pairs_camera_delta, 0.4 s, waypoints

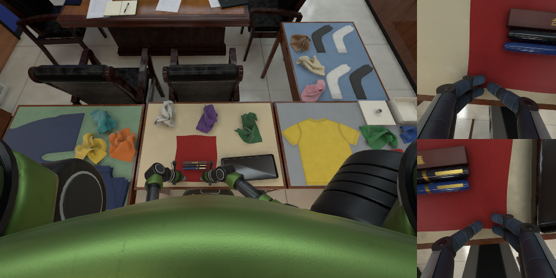R 7 239 993, 0 36 93, 100 0 0, 15, tips 0 -15 144, 12 16 146, -12 17 146. L -177 239 992, 0 36 93, 100 0 0, 3, tips 0 9 142, 12 -11 145, -12 -11 145. Base. Head 0 69. Camera 1808, 0 -36 -93

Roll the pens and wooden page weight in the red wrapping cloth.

R: position x=-6 y=+0 z=-1 grip=-9 thumb thumb_x=+0 thumb_y=+3 thumb_z=+1 index index_x=+0 index_y=-5 index_z=+0 middle middle_x=+0 middle_y=-5 middle_z=+0 | L: position x=+5 y=+1 z=+0 grip=-1 thumb thumb_x=+0 thumb_y=+2 thumb_z=+2 index index_x=+0 index_y=+0 index_z=+1 middle middle_x=+0 middle_y=-1 middle_z=+0 | base forward=+0 left=+1 turn_left=+0.0 | head pan=+0.3 tilt=+0.0
